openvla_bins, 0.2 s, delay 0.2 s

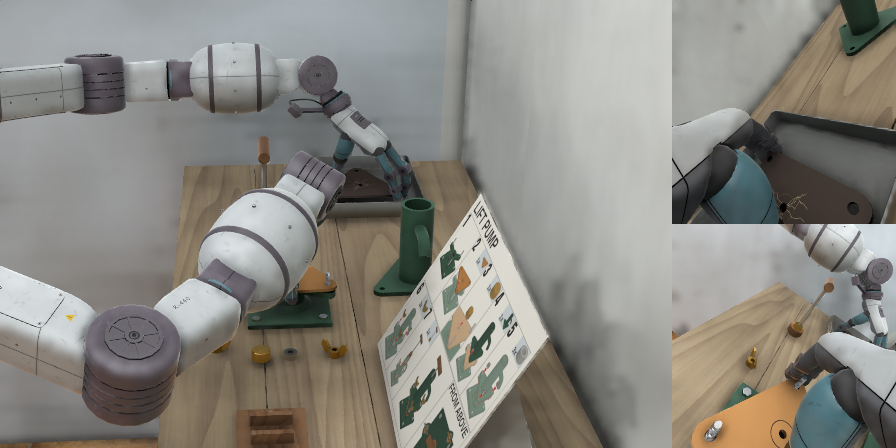R -84 78 1896, -4 87 49, -14 -49 86, 119, tips 21 -22 148, 30 130 153, 6 133 153. L 64 -76 2323, 5 89 46, -89 -17 43, 119, tips 21 18 149, 30 -133 152, 6 -134 153. Base. Camera 944, 1 -90 -43

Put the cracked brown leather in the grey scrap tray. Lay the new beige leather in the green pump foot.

128 128 128 128 128 128 255 128 128 128 128 128 128 128 128 128 128 128 128 128 128 128 246 128 123 129 127 130 129 128 130 129 128 128 128
